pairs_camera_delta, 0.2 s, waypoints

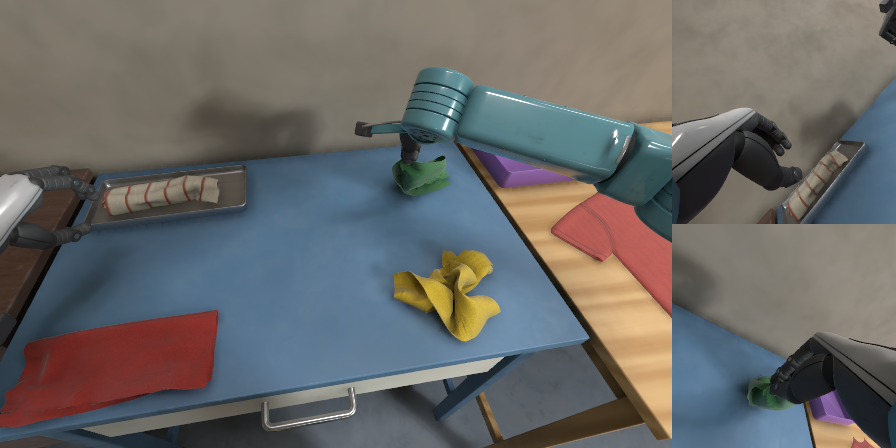R 136 -131 589, 4 50 87, 25 -84 48, 0, tips 15 37 125, 22 47 125, 4 46 125. L -347 -17 432, 10 0 99, -13 99 1, 30, tips 15 -24 124, 21 -69 125, 4 -69 125. Base. Head -9 49. Camera 1270, 0 -66 -75

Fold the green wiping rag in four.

R: position x=-14 y=-28 z=-32 rotation rx=+4.1 ry=-2.2 rz=-3.4 thumb thumb_x=+2 thumb_y=+18 thumb_z=-6 index index_x=-2 index_y=-9 index_z=-4 middle middle_x=+1 middle_y=-5 middle_z=-3 | L: position x=+13 y=-19 z=-7 rotation rx=+7.4 ry=+0.5 rz=-1.7 grip=-1 thumb thumb_x=+0 thumb_y=+0 thumb_z=-1 index index_x=+0 index_y=+0 index_z=+0 middle middle_x=+0 middle_y=+0 middle_z=+0 | base forward=+0 left=+0 turn_left=+0.0 | head pan=+0.1 tilt=+0.0
